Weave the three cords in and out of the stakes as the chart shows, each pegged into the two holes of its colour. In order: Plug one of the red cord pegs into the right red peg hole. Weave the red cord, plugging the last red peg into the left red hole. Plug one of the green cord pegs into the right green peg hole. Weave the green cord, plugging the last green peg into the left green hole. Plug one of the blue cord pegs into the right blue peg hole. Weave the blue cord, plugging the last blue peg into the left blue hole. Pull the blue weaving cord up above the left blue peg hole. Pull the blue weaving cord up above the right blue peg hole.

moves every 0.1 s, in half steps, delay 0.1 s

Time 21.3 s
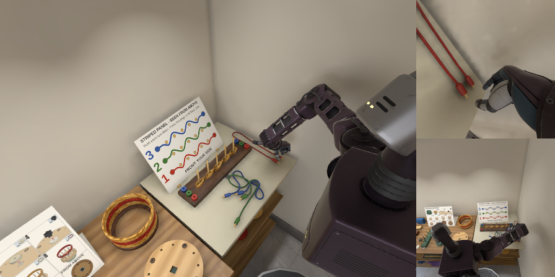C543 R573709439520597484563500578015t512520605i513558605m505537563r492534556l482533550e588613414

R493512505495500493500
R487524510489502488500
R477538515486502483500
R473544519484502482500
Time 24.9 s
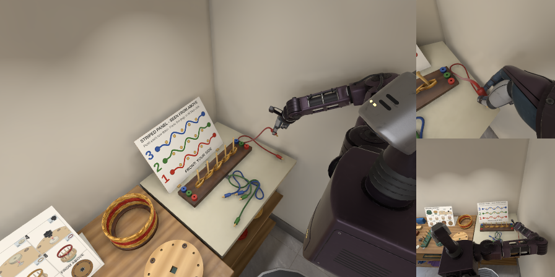C543 R561671446460591492530521593004t512529604i513552605m506538553r492535548l482535543e627598400

R442368501530472548500e541508461
R446366499528472544500
R460366495525476539500
R476364488523480535500
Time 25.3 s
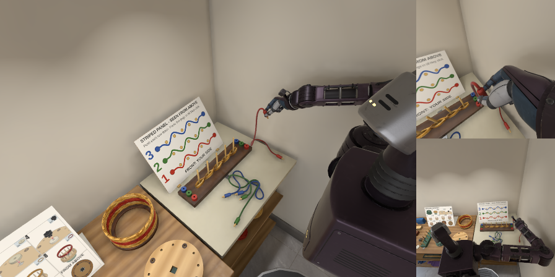C543 R549644446433574499507507599004t512529604i514552605m506538553r492535547l482535543e636599392

R494360479521484528500
R507358472518488523500e531494463
R516358469513490519500e523494470
R517356470511492517500e516496477
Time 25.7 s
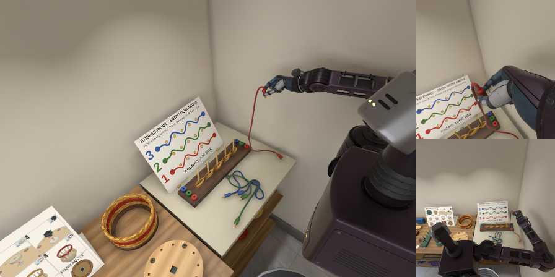C543 R547616443419559500495493600004t512529604i514552605m506538553r492535547l482535543e642598385

R510360469510494516500e508494491
R502362470508496515500e496494507
R488364471506494515500e480494530
R475366474506492515500
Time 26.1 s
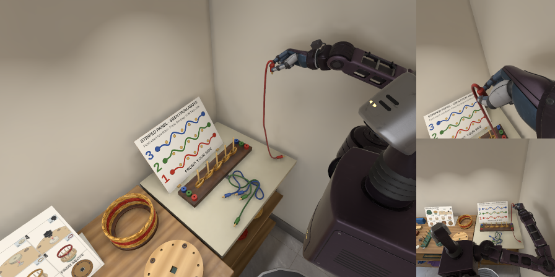C543 R550587437413550501493486599004t512529604i514552605m506538553r492535547l482535543e644597383

R465372473507490516500
R459376468506488518500
R448392454505484519500
R435410438503478518500
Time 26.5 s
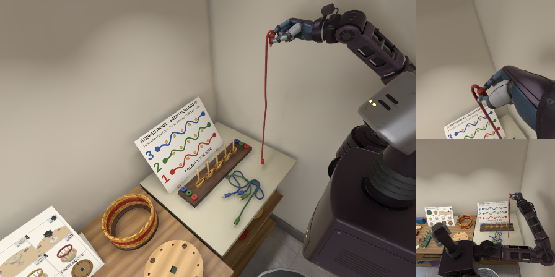C543 R545561431409540497488481597004t512529604i514552605m506538553r492535547l482535543e635594393

R421430420503470515500t504517494r499501499
R411446407500464513500
R404456399497458513500
R404460396497456513500
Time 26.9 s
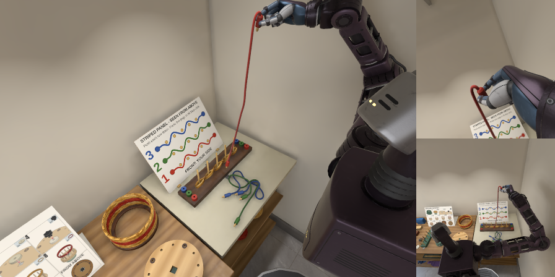C543 R530546416407531480472478593004t513529604i514552605m506538553r491536547l482535543e621590404

R404464396495456512500e414476535
R406470398492456509500e407474530
R410478401491458505500
R412486403490460502500
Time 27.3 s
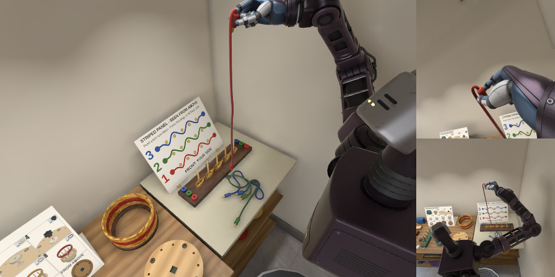C543 R512538395415523452447478582004t513529604i514552605m506538553r491536547l482535543e602586412

R412492403489460501500
R413494404489460501500
R418496405486460501500
R424496413485462503500
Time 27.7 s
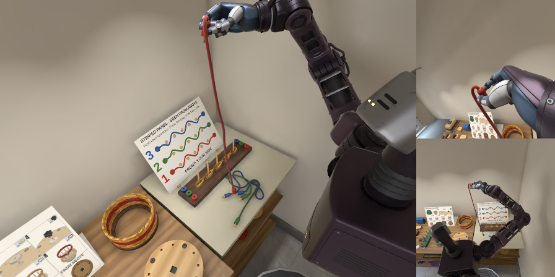C543 R495536375432518429427483566004t513529604i514552605m506538553r491536547l482535543e581583415

R441496433487470503500e428502492
R460498454493480502500t503515494i502487495e452498491
R482498475t502514495i501488496
Rt502508497i500493498
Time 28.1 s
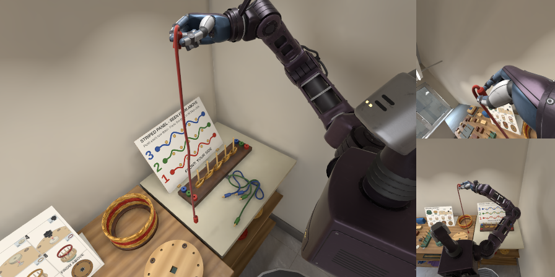C543 R483535361449511415414487550004t513529604i514552605m506538553r491536547l482535543e565583413

Rt502507498i500493498
R501500496500500500500m500500501r500500501
Rt501508498l501500501
hold
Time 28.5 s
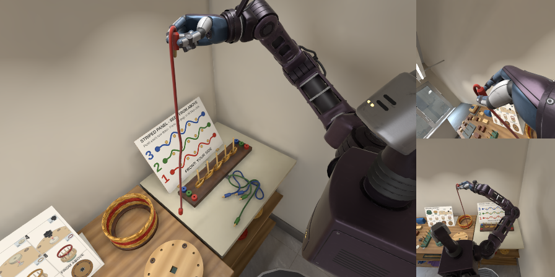C543 R483535360450510414414487549005t514528604i513552605m506538553r491536547l482535543e564582413

hold
R501500496
hold
hold
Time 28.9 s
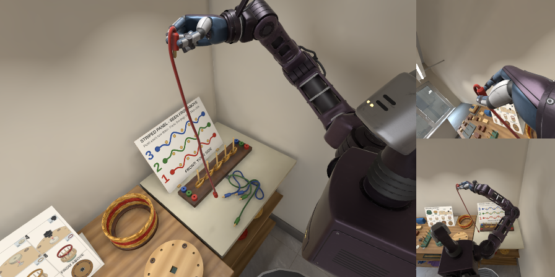C543 R483535360450510414414487549005t514528605i513552605m506538553r491536548l482535544e564583413

hold
hold
Rt499508498
hold
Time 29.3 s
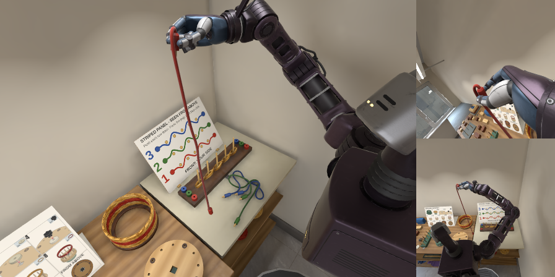C543 R483535360450510414414487549005t514528605i513552605m506538553r491536548l482535544e564583413

hold
hold
hold
hold
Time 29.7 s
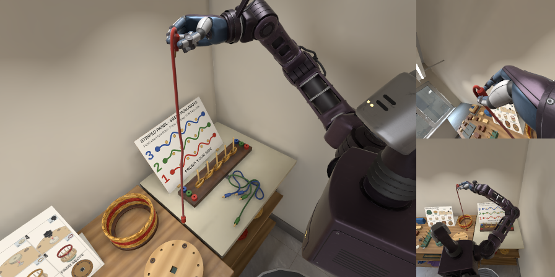C543 R483535360450510414414487549005t512528605i513552605m506538553r491536548l482535544e564583413

hold
hold
hold
hold
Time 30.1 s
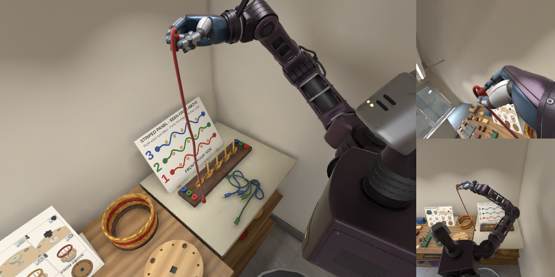C543 R483535360450510414414487549005t512528605i513552605m506538553r491536548l482535544e564583413

hold
hold
hold
hold
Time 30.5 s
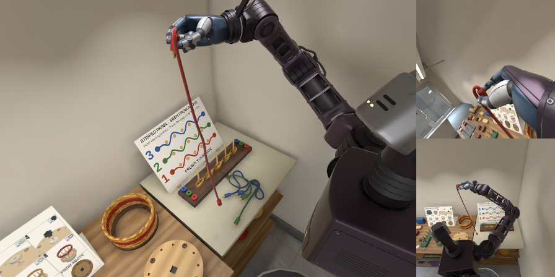C543 R483535360450510414414487549005t512528605i513552605m506538553r491536548l482535544e564583413

hold
Rt502508497
hold
hold
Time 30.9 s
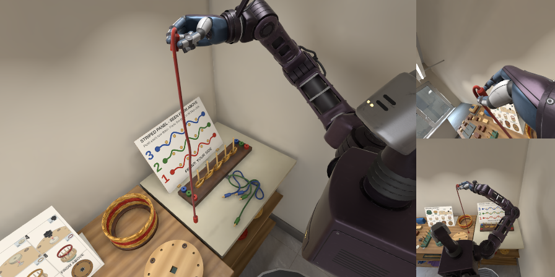C543 R483535360450510414414487549005t512528605i513552605m506538553r491536548l482535544e564583413

hold
hold
hold
hold
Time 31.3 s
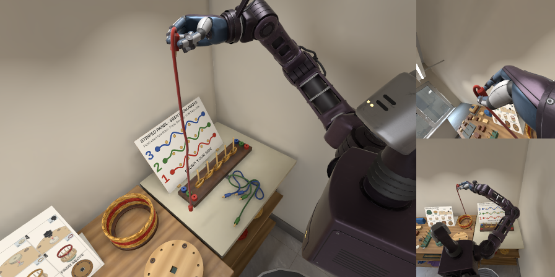C543 R483535360450510414414487549004t512528604i513552605m506538553r491536548l482535544e564583413

hold
hold
hold
hold
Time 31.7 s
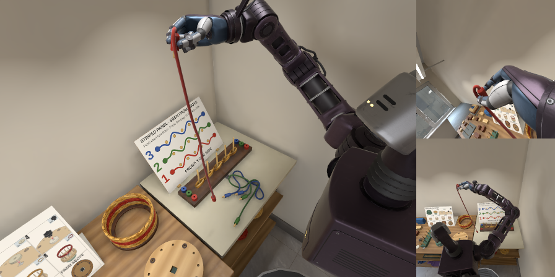C543 R483535360450510414414487549004t512528604i513552605m506538553r491536548l482535544e564583413

hold
hold
hold
hold
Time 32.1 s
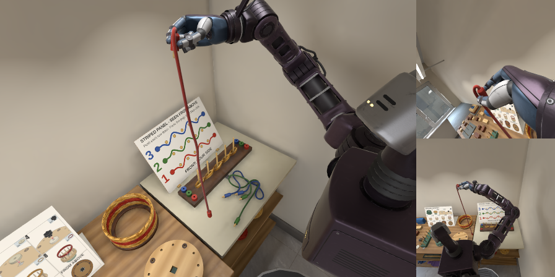C543 R483535360450510414414487549004t512528604i513552605m506538553r491536548l482535544e564583413

hold
hold
hold
hold
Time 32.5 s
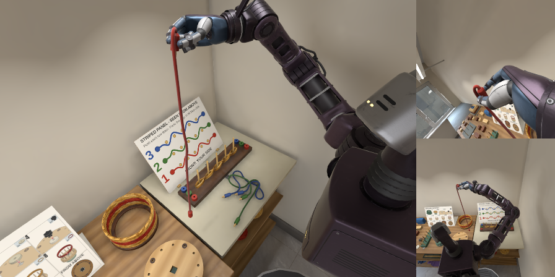C543 R483535360450510414414487549004t512528604i513552605m506538553r491536548l482535544e564583413

hold
hold
R500510497e502512501
R500524497e502526501
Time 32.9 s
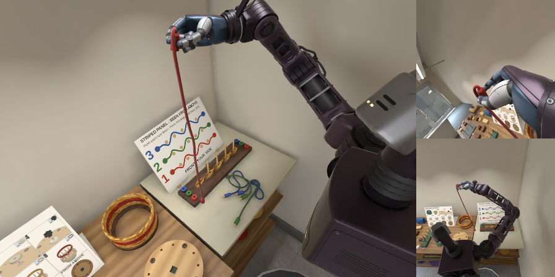C543 R483535360450510414414487549004t512528604i513552605m506538553r491536548l482535544e564583413

R500540497e504540501
R501552496e504550501
R501556496e504554501
R498554496e502554501
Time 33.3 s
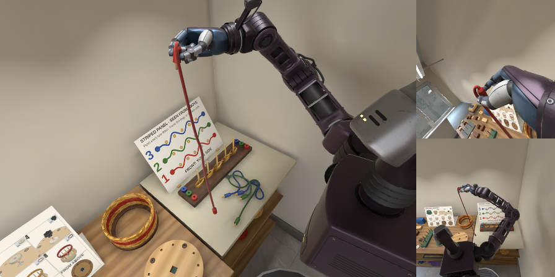C543 R483543360450510414414487549004t512528604i513552605m506538553r491536548l482535544e565589413

R498546496e500548500
R501544496e500546500
R501544496e503546500
R500546497e502548501
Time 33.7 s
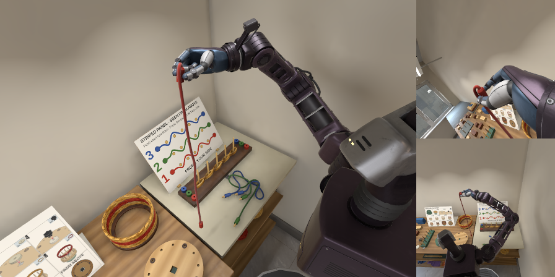C543 R483553360450510414414487549004t512528604i513552605m506538553r491536548l482535544e565599413

R500540497e500542500
R500538497e500540500
R501528496e498534499
R501516496e498522499
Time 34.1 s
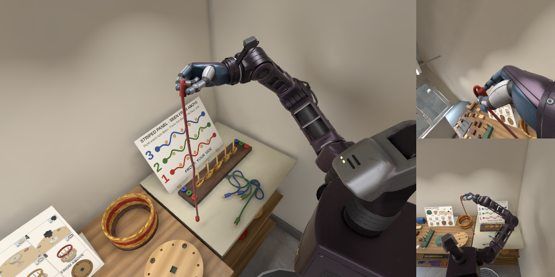C543 R483562360450510414414487549004t512528604i513552605m506538553r491536548l482535544e565608413

hold
hold
hold
hold
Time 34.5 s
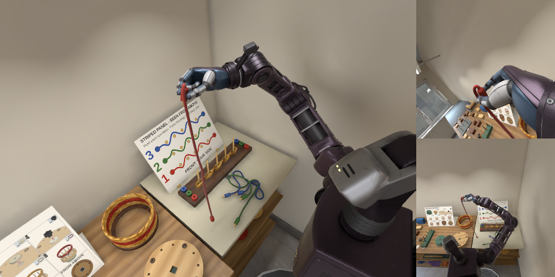C543 R483563360450510414414487549004t512528604i513552605m506538553r491536548l482535544e564611413

Rt500507499i501492498
hold
hold
Rt501508498i501493498
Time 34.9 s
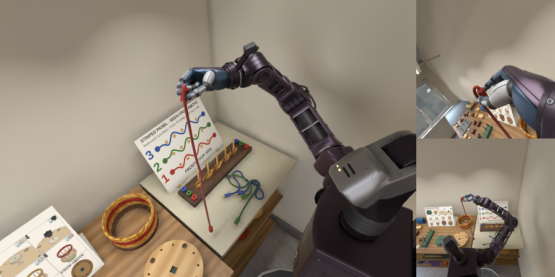C543 R483564360450510414414487549005t512528605i513552605m506538553r491536548l482535544e564611413

hold
hold
hold
hold
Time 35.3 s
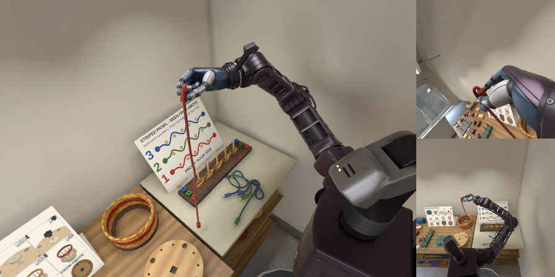C543 R483564360450510414414487549005t511528605i513552605m506538553r491536548l482535544e564611413

hold
hold
hold
hold
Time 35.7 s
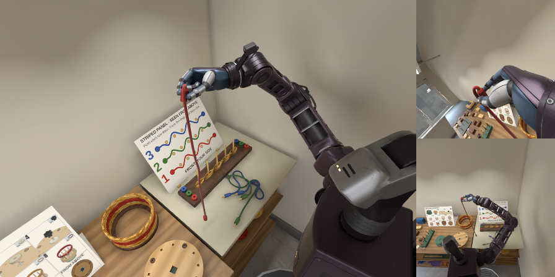C543 R483564360450510414414487549005t511528605i513552605m506538553r491536548l482535544e564611413

Rt502508498
hold
hold
hold
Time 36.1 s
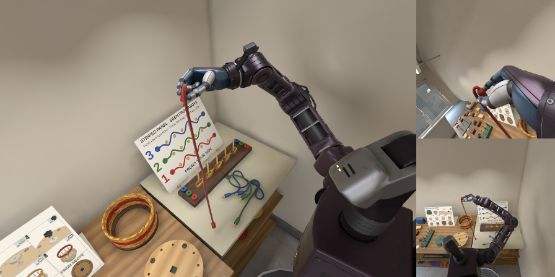C543 R483564360450510414414487549005t512528605i513552605m506538553r491536548l482535544e564611413

hold
hold
hold
hold
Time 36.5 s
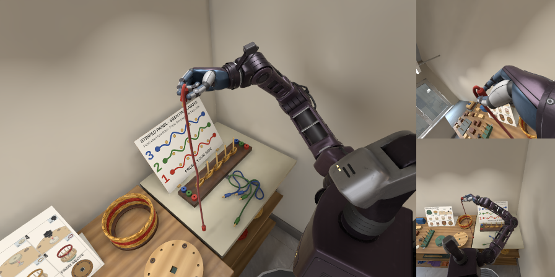C543 R483564360450510414414487549005t512528605i513552605m506538553r491536548l482535544e564611413

hold
hold
hold
hold
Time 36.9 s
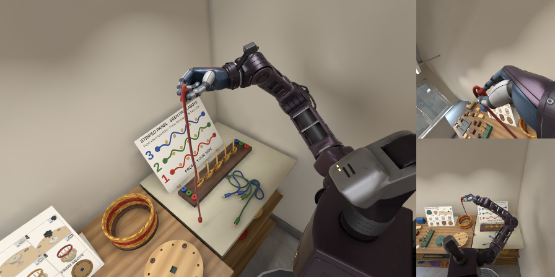C543 R483564360450510414414487549005t512528605i513552605m506538553r491536548l482535544e564611413

hold
hold
hold
hold
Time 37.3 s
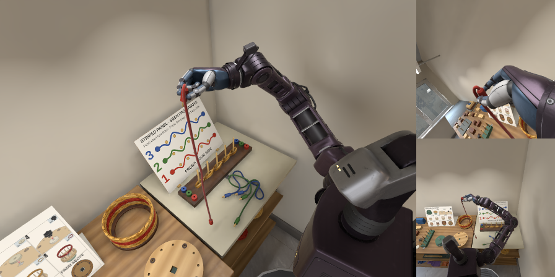C543 R483564360450510414414487549005t512528605i513552605m506538553r491536548l482535544e564611413

hold
hold
hold
hold
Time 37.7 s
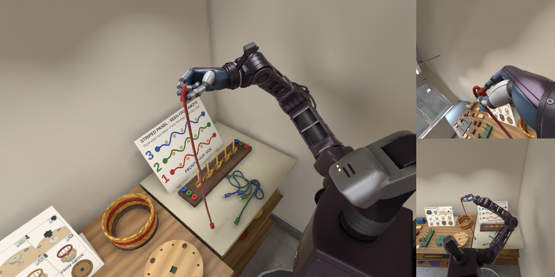C543 R483564360450510414414487549005t512528605i513552605m506538553r491536548l482535544e564611413

hold
hold
hold
hold
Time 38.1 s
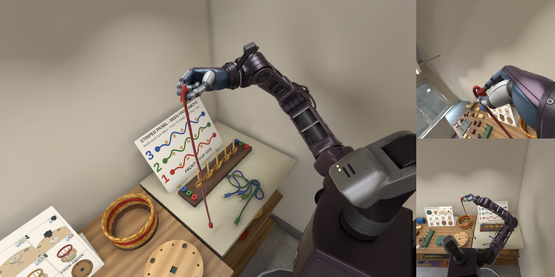C543 R483564360450510414414487549005t512528605i513552605m506538553r491536548l482535544e564611413

hold
R503508503497498500500
R508520509497496500500
R515540520496492499500
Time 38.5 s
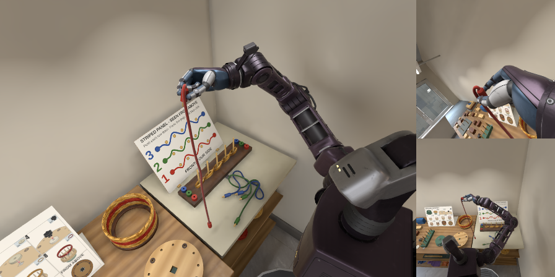C543 R483564360450510414414487549005t512528605i513552605m506538553r491536548l482535544e565611413

R521558531493490499500
R529576543493490499500
R537584549493492499500
R545590556495498496500t502510497
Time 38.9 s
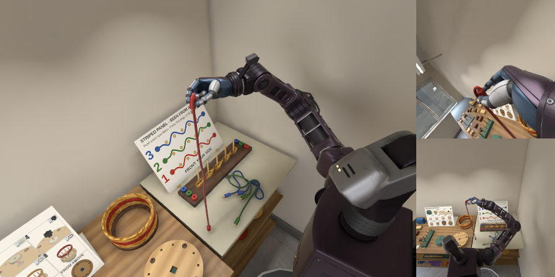C543 R487575366455506411411490544005t512528605i513552605m506538553r491536548l482535544e573621415

R550592562497506495500t502511496i501491497
R553590573501514490500t502513496i502489497r500500499
R554586582502520486500t502514495i502487495m500500499l500500499
R555584587504526477500t502515495i502485495
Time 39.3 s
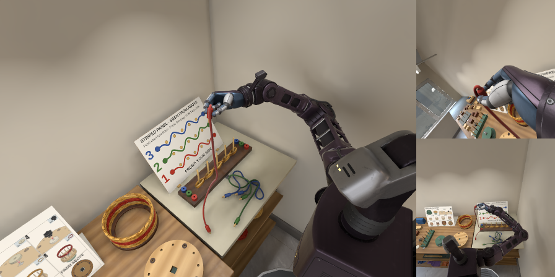C543 R496593380452505412412494548004t512529604i513552605m506538554r491536548l482535544e593630414

R553580589507532470500t503516494i503484494
R552580591512536461500t502516494
R549580591514540455500e569446464
R543584588515540450500
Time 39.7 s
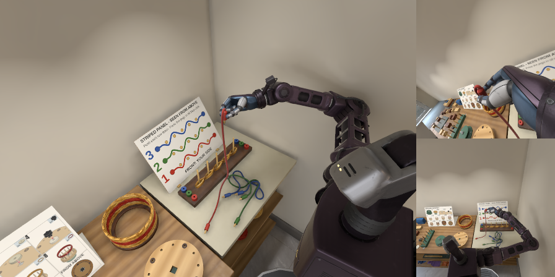C543 R507610399437519425424507565004t513529604i514552605m506538553r491536547l482535543e615622407

R537590586516538446500
R530596583516534446500
R524604580515530448500
R522606576514528455500
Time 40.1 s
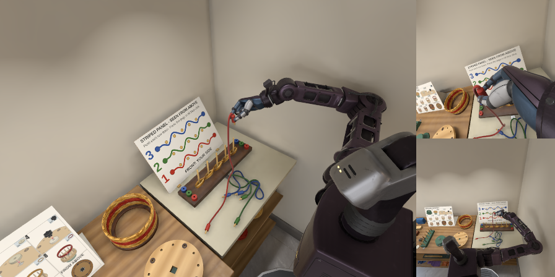C543 R515629417433550445448522583003t512529604i514552605m506538553r491536547l482535543e620617404

R522608573512528463500
R528608573512530476500
R532606571513530487500
R536604569514532496500
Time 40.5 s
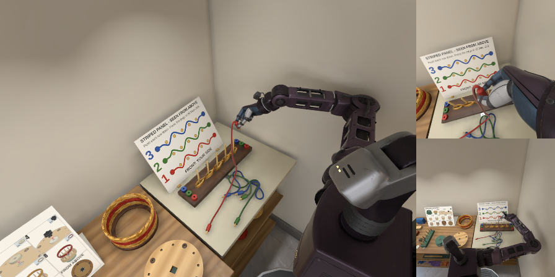C543 R520651433439570463472525593003t512529604i514552605m506538553r491536547l482535543e618620406

R539606569516532503500
R537606568518534510500
R539604566520536514500
R535598558521534518500
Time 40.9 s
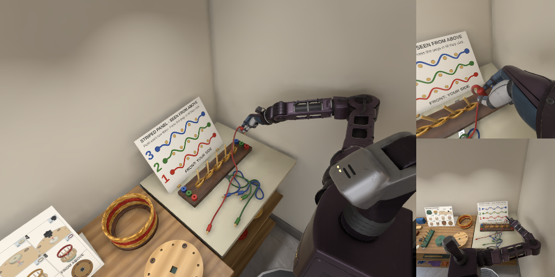C543 R528671448433572484493515599003t512529604i514552605m506538553r491536547l482535543e619620405

R530592551521530518500t504516494
R520574538517524517500
R509546521511514512500
R501526508508508506500
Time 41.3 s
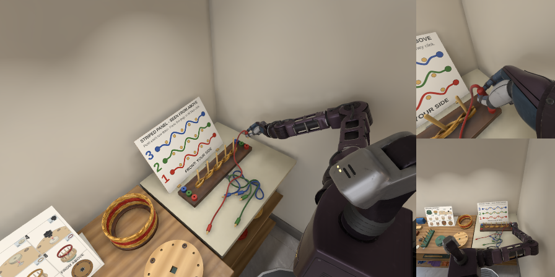C543 R534689460424564508512502599003t513529604i514552605m506538553r491536547l482535543e617628407

R493518502505504504500t501511496i500489496
R492518504503504503500t501507498i500493498e493528499
R501518506503504503500m500500501e504538493
R509520508503506503500r500500501l500500501e510542488
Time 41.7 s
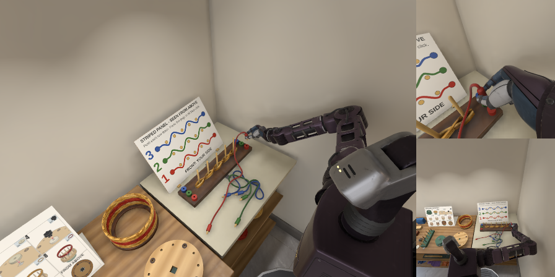C543 R534693462422561513516499599004t514528604i513552605m506538553r491536547l482535543e615632407

R512520510503506503500
R506522508503506503500
R495526506503504503500
R492534504e496556486
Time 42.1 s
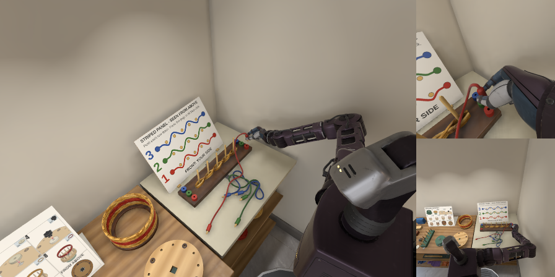C543 R535697464421560517519497598005t514528605i513552605m506538553r491536548l481535544e616639405

R492530501502502501500e496552486
R496520499e496536489
R496508499
Rt500508498
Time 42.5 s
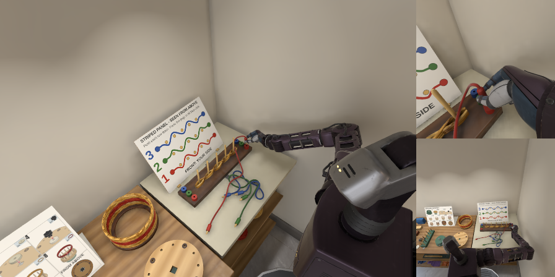C543 R534703464421559519521497598005t514528605i513552605m506538553r491536548l481535544e615649403

hold
hold
hold
hold
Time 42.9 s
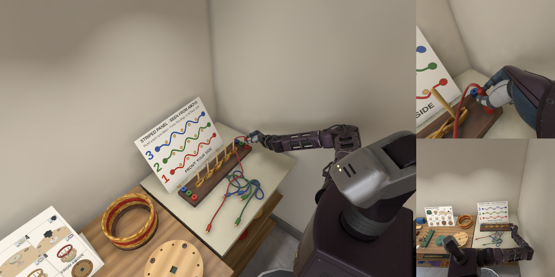C543 R534704465421559519521497598005t513528605i513552605m506538553r491536548l481535544e615649403

R500498500
hold
hold
R498498499
hold
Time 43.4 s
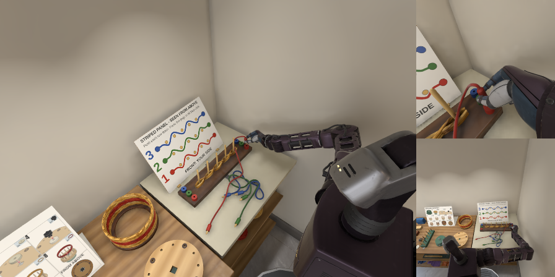C543 R534703465421559519521497598004t513528605i513552605m506538553r491536548l481535544e615649403

hold
R498504496t500509497i501490497
R498508496t500511496i502488496
R499512494t500512496r500500499e502520491
R503512497l500500499e503522490
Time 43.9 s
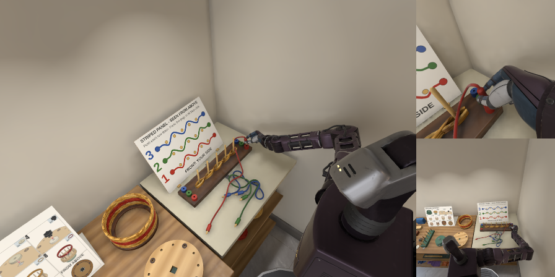C543 R534704464421559519521497598004t513528604i513552605m506538553r491536548l481535544e615650403

R505510497m500500499e505520488
R505506497e505514491
R507506495e505512491
R505506497t502512497e504512493
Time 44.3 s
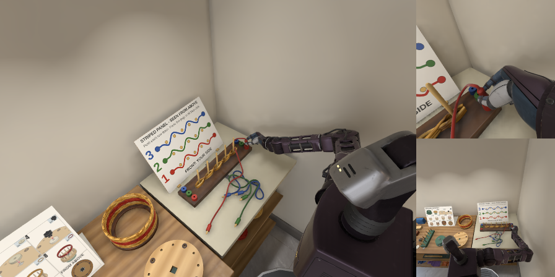C543 R535706464421559519521497598004t512529604i514552605m506538553r491536547l481535543e615653401

Rt502513496i502487495e502508494
Rt502516495i502484494
Rt501518493i502482493
R500502497t502521492i503480492
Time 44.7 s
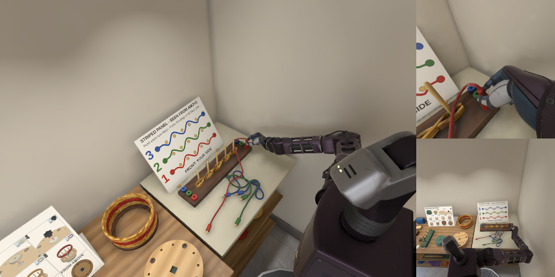C543 R536707464421558519521497598004t513529605i514552605m506538552r491536547l481535543e616655400

Rt502523490i504478490
Rt503525489i503475488
Rt506520491i498479490
Rt509518493i501482492
